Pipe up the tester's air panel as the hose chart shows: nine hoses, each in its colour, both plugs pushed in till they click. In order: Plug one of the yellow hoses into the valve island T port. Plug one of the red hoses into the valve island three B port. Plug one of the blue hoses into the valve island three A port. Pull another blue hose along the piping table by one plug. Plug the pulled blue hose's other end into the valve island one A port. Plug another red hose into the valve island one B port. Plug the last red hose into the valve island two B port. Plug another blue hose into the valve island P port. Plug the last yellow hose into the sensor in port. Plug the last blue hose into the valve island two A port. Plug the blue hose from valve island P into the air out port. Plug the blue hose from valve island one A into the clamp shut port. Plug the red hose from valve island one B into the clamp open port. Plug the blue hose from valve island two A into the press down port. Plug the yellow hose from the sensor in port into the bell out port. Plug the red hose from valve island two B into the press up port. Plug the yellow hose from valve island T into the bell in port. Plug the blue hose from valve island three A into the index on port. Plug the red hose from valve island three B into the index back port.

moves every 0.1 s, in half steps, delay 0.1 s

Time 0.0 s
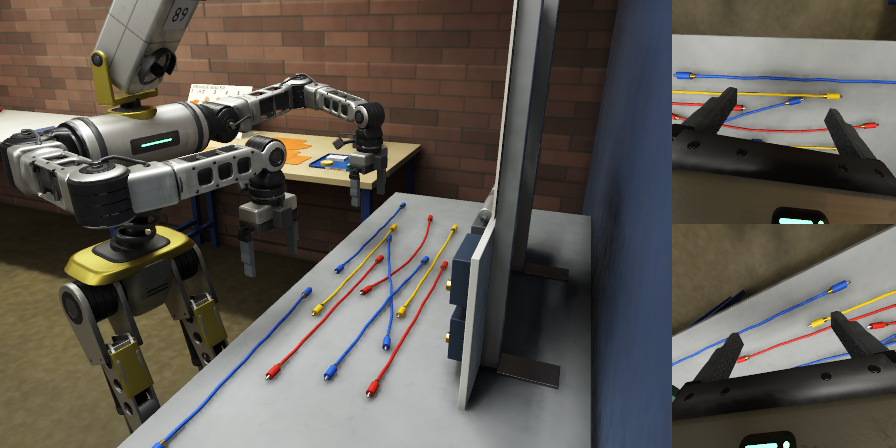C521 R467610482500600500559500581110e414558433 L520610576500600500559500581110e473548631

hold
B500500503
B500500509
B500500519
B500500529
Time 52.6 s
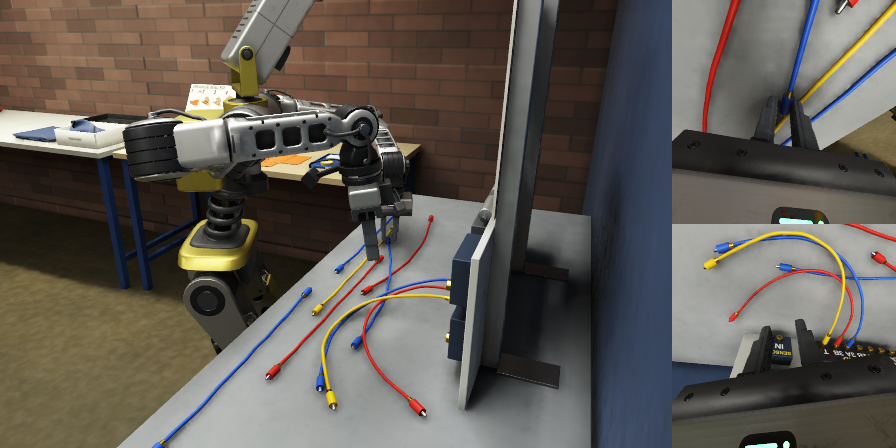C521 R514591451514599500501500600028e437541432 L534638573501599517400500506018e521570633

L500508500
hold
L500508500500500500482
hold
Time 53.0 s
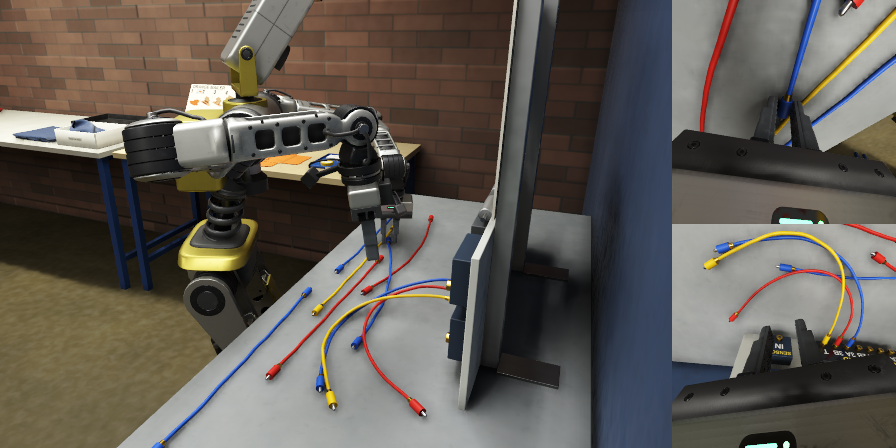C521 R514591451514599500501500600028e437541432 L534639573501599517400500506015e521571633

hold
hold
L507496501
L517474502498502499500
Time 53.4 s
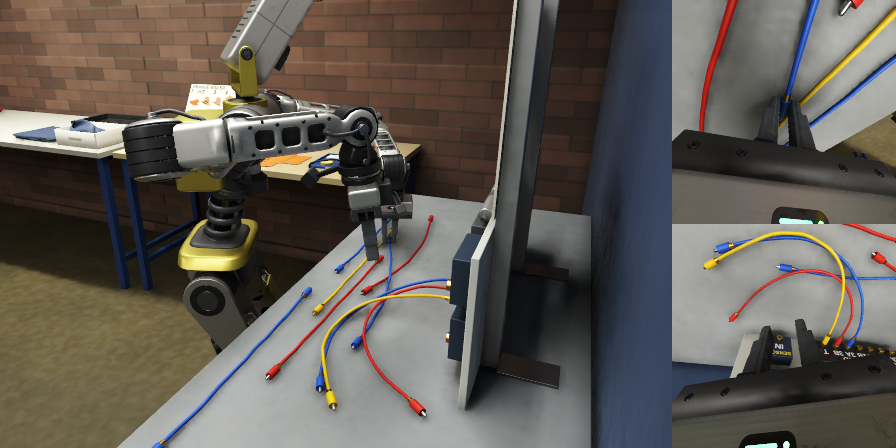C521 R514591451514599500501500600028e437541432 L533639573501598517400500506012e521571633

L543464503498506499500
L571474503500510500500
L593490506502514501500
L600496510500516500500e508488472
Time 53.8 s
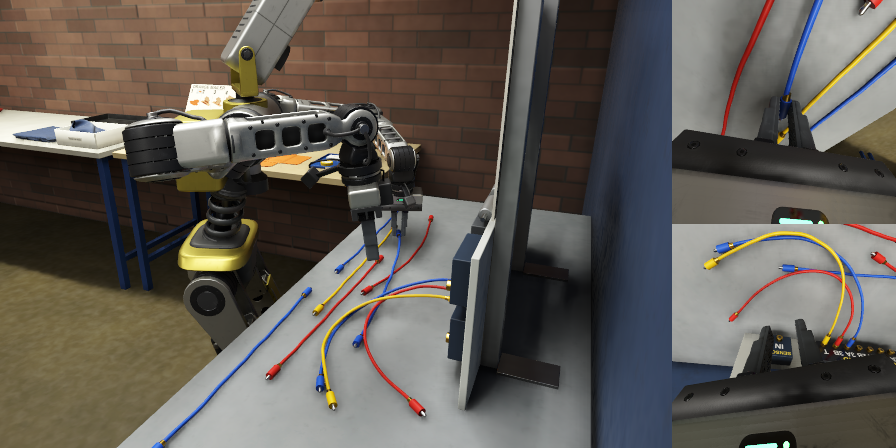C521 R514591451514599500501500600028e437541432 L545634574502599517401500511012e522568631

L598498521500514497500e504490483
L593500533500514497500e503492487
L587502546498516499500
L579500558498516499500
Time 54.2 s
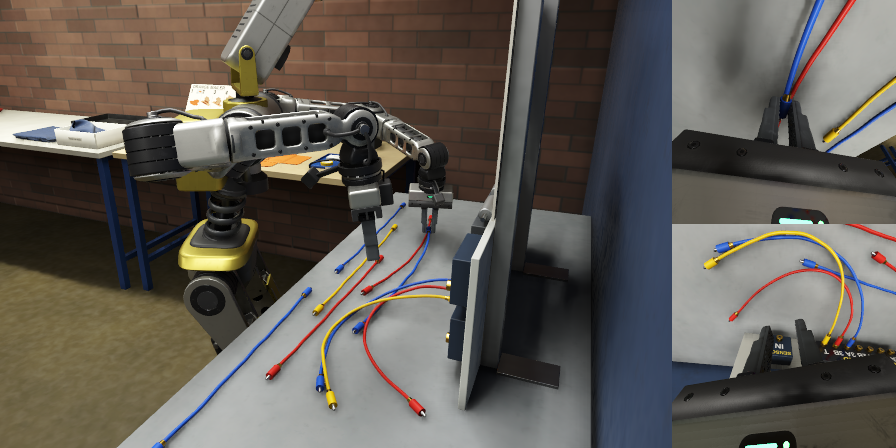C521 R514591451514599500501500600028e437541432 L563633578503598517402500520012e523567628

L570502571501516498500
L562502578501516498500
L557502581500514500500
L554502584498514499500
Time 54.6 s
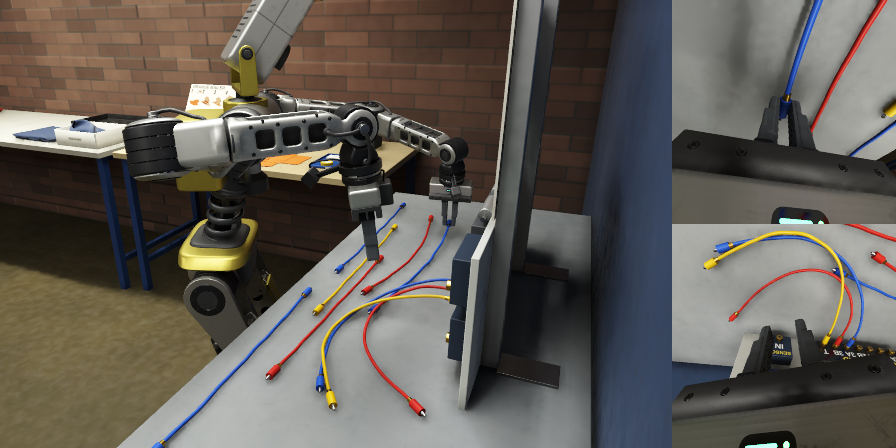C521 R514591451514599500501500600028e437541432 L578634592506598516405500532012e522567630

L551502584500514500500
L550502586501514498500
L550504580501514498500
L548508576500512500500
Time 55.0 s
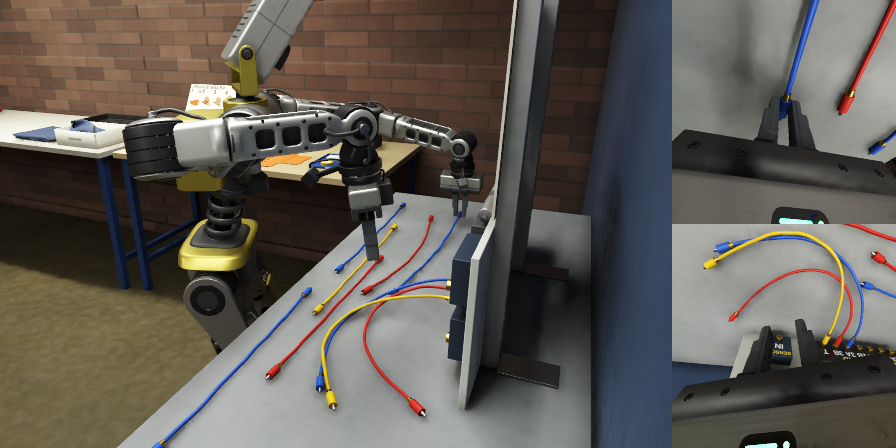C521 R514591451514599500501500600028e437541432 L590634610507599515409500541012e522568632

L535516557500510500500
L518528529
L506528508501502498516
hold
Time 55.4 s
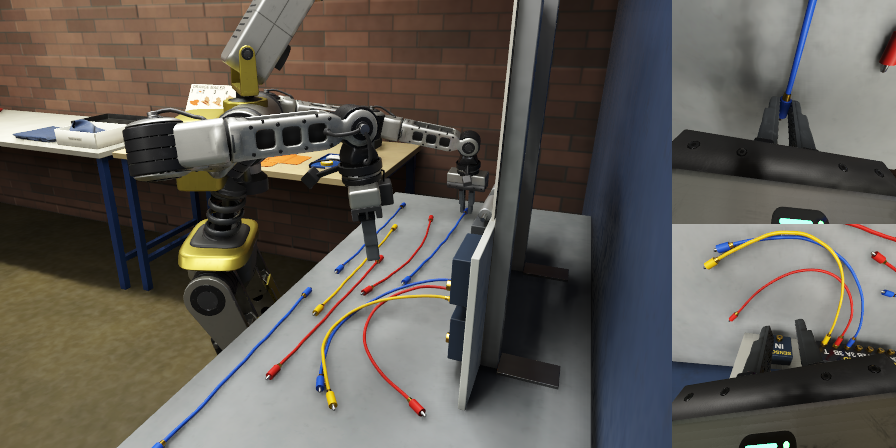C521 R514591451514599500501500600028e437541432 L597639622508599515412500547012e522571624

hold
hold
hold
hold
